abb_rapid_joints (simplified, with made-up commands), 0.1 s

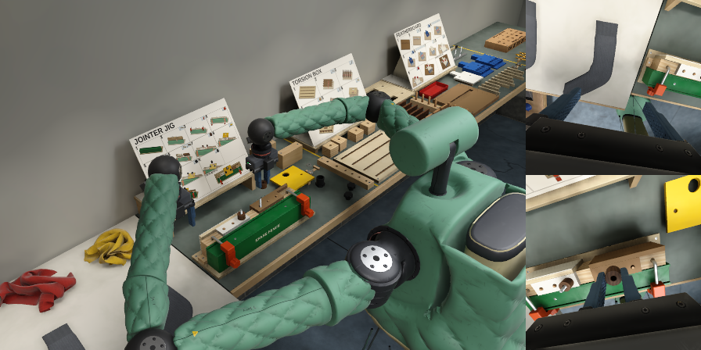R joints 90 29 -83 109 91 -96 82, 695 14 169, 0 -1 -100, -4 -100 1, 26. L joints 104 77 -86 121 101 -103 45, 599 451 273, 0 0 -100, 0 -100 0, 110. Torso joints 625. Base. Camera -410 1044 1264, 60 -56 -58, -70 -72 -3
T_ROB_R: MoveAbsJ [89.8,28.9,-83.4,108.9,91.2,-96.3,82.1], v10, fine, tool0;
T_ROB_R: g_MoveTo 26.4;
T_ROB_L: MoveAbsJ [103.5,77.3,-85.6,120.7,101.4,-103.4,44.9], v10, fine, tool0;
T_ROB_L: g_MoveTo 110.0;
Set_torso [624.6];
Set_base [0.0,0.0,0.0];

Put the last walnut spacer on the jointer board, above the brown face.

T_ROB_R: MoveAbsJ [89.7,26.6,-83.6,109.4,91.7,-95.6,84.0], v300, fine, tool0;
T_ROB_R: g_MoveTo 12.4;
T_ROB_L: MoveAbsJ [103.4,77.3,-85.7,120.8,101.2,-103.2,45.0], v20, fine, tool0;
Set_torso [626.9];
